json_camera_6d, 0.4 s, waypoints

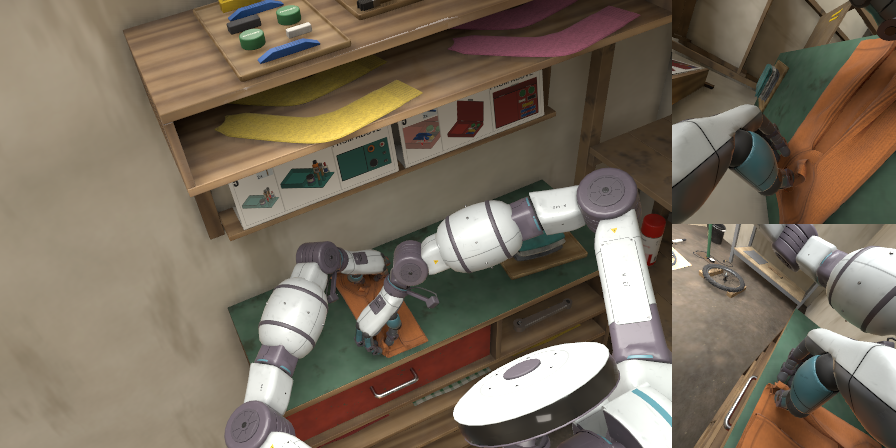R 117 299 1624, 18 67 72, -90 41 -15, 14, tips 22 41 153, 30 75 154, 6 76 154. L 91 147 1790, 9 37 92, -94 32 -4, 22, tips 21 -36 153, 30 -79 155, 6 -80 154. Base. Camera 2185, -14 -74 -66
{"right": {"position": [0.117, 0.299, 1.624], "rotation": [0.401, 0.619, -0.675, -0.898, 0.412, -0.155], "gripper": 0.014, "thumb": [0.022, 0.041, 0.153], "index": [0.030, 0.075, 0.154], "middle": [0.006, 0.076, 0.154]}, "left": {"position": [0.091, 0.147, 1.790], "rotation": [0.316, 0.870, -0.380, -0.945, 0.325, -0.041], "gripper": 0.022, "thumb": [0.021, -0.036, 0.153], "index": [0.030, -0.079, 0.155], "middle": [0.006, -0.080, 0.154]}, "base": [0.000, 0.000, 0.000]}

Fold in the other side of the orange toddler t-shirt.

{"right": {"position": [0.152, 0.286, 1.633], "rotation": [0.404, 0.615, -0.677, -0.882, 0.458, -0.111], "gripper": 0.014, "thumb": [0.022, 0.042, 0.153], "index": [0.030, 0.076, 0.154], "middle": [0.006, 0.077, 0.154]}, "left": {"position": [0.139, 0.131, 1.800], "rotation": [0.429, 0.809, -0.402, -0.882, 0.471, 0.008], "gripper": 0.022, "thumb": [0.022, -0.036, 0.153], "index": [0.030, -0.079, 0.155], "middle": [0.006, -0.080, 0.155]}, "base": [0.000, 0.000, 0.000]}
